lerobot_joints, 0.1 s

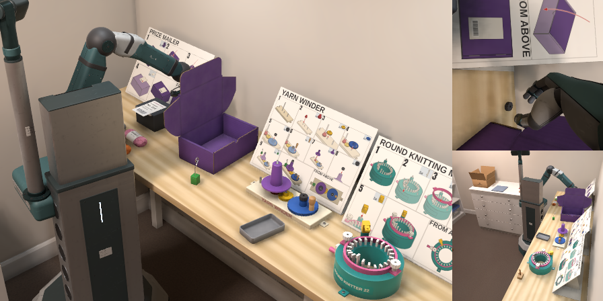R joints 87 20 108 4 -48, 78 -606 98, -43 -35 -83, 64 -77 0, 38, tips 15 21 124, 21 73 125, 4 73 125. Torso joints 478. Base. Camera -1893 621 1313, 72 -46 -52, -54 -84 0
{"j1.pos": 86.9, "j2.pos": 19.9, "j3.pos": 108.0, "j4.pos": 3.6, "j5.pos": -48.1, "grip.pos": 39, "thumb_x.pos": 15.4, "thumb_y.pos": 20.6, "thumb_z.pos": 124.0, "index_x.pos": 20.9, "index_y.pos": 73.2, "index_z.pos": 125.0, "middle_x.pos": 4.0, "middle_y.pos": 73.0, "middle_z.pos": 125.3, "t1.pos": 478.2, "forward.pos": 0.0, "left.pos": 0.0, "turn_left.pos": 0.0}

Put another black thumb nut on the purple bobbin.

{"j1.pos": 87.1, "j2.pos": 24.4, "j3.pos": 105.7, "j4.pos": 1.4, "j5.pos": -48.3, "grip.pos": 39, "thumb_x.pos": 15.1, "thumb_y.pos": 20.2, "thumb_z.pos": 123.5, "index_x.pos": 20.8, "index_y.pos": 73.3, "index_z.pos": 125.0, "middle_x.pos": 4.0, "middle_y.pos": 72.9, "middle_z.pos": 124.5, "t1.pos": 478.2, "forward.pos": 0.2, "left.pos": 0.0, "turn_left.pos": 0.0}
